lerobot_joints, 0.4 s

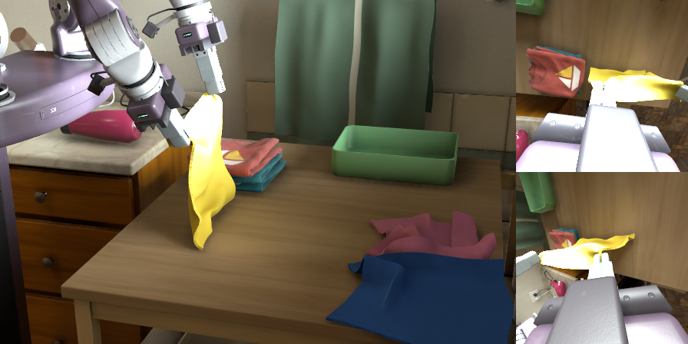R joints 10 -7 57 101 62 40 -66, 394 -119 1011, 22 54 -81, 12 -84 -52, 3. L joints -23 -2 30 116 -15 22 33, 388 75 1050, 28 -1 -96, -5 -100 0, 3. Torso joints 756. Base. Camera 850 -1221 1383, -26 90 -34, 96 28 -1
{"right_j1.pos": 9.9, "right_j2.pos": -6.8, "right_j3.pos": 56.8, "right_j4.pos": 100.5, "right_j5.pos": 62.4, "right_j6.pos": 39.8, "right_j7.pos": -66.4, "right_grip.pos": 3, "left_j1.pos": -22.8, "left_j2.pos": -2.5, "left_j3.pos": 30.4, "left_j4.pos": 115.5, "left_j5.pos": -15.1, "left_j6.pos": 22.0, "left_j7.pos": 33.2, "left_grip.pos": 3, "t1.pos": 755.7, "forward.pos": 0.0, "left.pos": 0.0, "turn_left.pos": 0.0}

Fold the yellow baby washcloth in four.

{"right_j1.pos": 9.6, "right_j2.pos": 0.6, "right_j3.pos": 57.2, "right_j4.pos": 94.2, "right_j5.pos": 62.5, "right_j6.pos": 40.3, "right_j7.pos": -66.6, "right_grip.pos": 0, "left_j1.pos": -21.0, "left_j2.pos": 3.4, "left_j3.pos": 31.2, "left_j4.pos": 111.7, "left_j5.pos": -13.4, "left_j6.pos": 19.9, "left_j7.pos": 30.3, "left_grip.pos": 0, "t1.pos": 755.8, "forward.pos": 0.0, "left.pos": 0.0, "turn_left.pos": 0.0}
